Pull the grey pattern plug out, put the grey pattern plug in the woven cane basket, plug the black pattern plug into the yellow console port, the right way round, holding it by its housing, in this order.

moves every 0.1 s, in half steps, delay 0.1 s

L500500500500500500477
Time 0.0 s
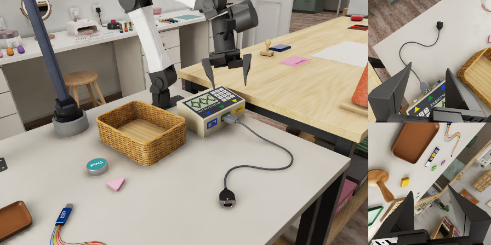C529 R389581337562561450578445530075 L525569418506578438401513506075

L500504503502510499500
L500508507504524495500
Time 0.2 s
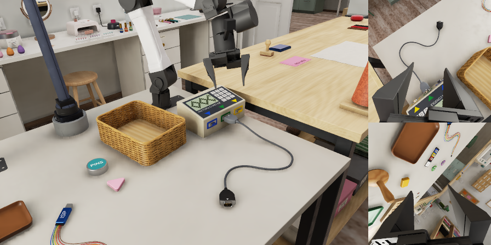C529 R389581337562561450578445530075 L525569418506578438401513506066

L502512509504534492500
L502512509506540491500
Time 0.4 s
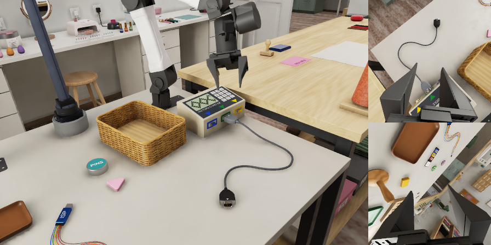C529 R389581337562561450578445530075 L525570419502579439402514516052

L500512507506540491500
L502512506506542491500
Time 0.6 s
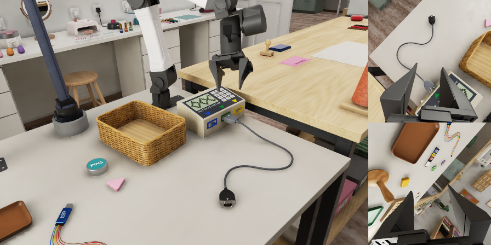C529 R389581337562561450578445530075 L525572420496581441406517529052

L503512508506542491500
L503512508506542491500
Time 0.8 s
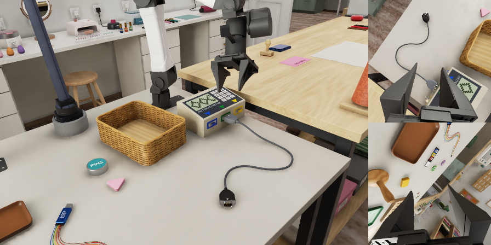C529 R389581337562561450578445530075 L525573420491582443411519541052

L503512510506540491500
L504514512506540491500
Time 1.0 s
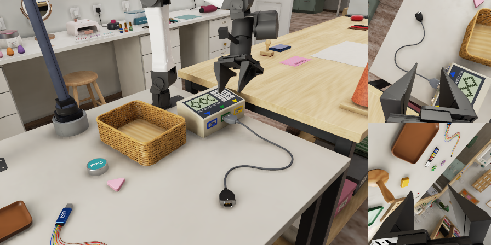C529 R389581337562561450578445530075 L525574421486583446418521553052

L504514512506540491500
L506514511507540490500
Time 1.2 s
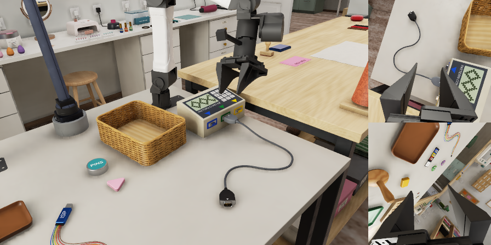C529 R389581337562561450578445530075 L525575422482584450426522564052

L506516511507540490500
L503516510507542490500
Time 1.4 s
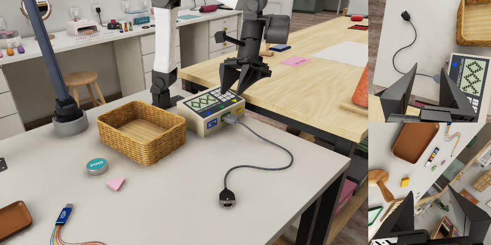C529 R389581337562561450578445530075 L526577423478586454436523573052

L503516510506542491500
L503514510506542491500
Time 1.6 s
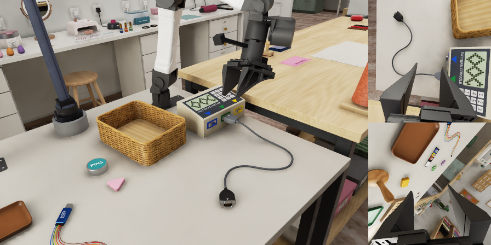C529 R389581337562561450578445530075 L526578424475588459447523582052

L504514509507542490500
L502514509507542490500
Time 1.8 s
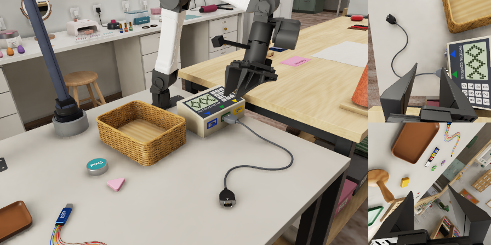C529 R389581337562561450578445530075 L526579425473589462456524587052

L503514508507540490500
L504516509507540490500
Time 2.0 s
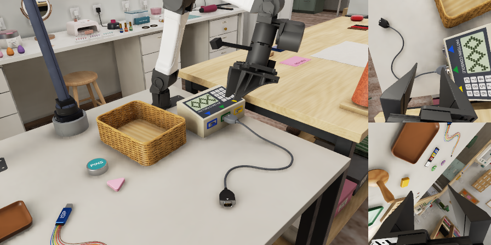C529 R389581337562561450578445530075 L526581426472591470472523593052

L504516509507542490500
L504516512507542492500
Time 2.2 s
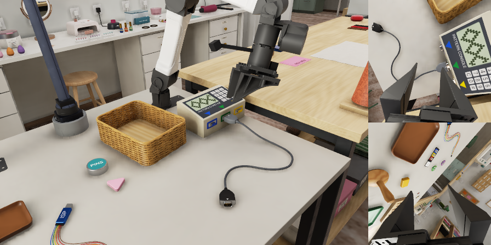C529 R389581337562561450578445530075 L527582427471593475485521597052

L504514512507542492500
L506514511507542490500
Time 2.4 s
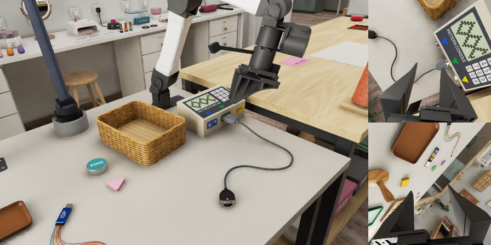C529 R389581337562561450578445530075 L527584428471594481499520598052

L504514509507542490500
L503514508507542490500
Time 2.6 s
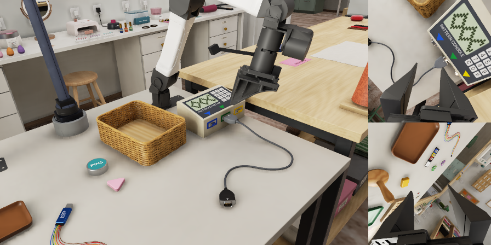C529 R389581337562561450578445530075 L528585429472595487513517598052

L504516509507542492500
L506516511507542492500
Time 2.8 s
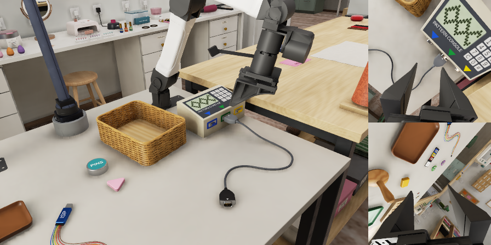C529 R389581337562561450578445530075 L528586430474596493527515595052

L506516511506540491500
L504514509507540490500
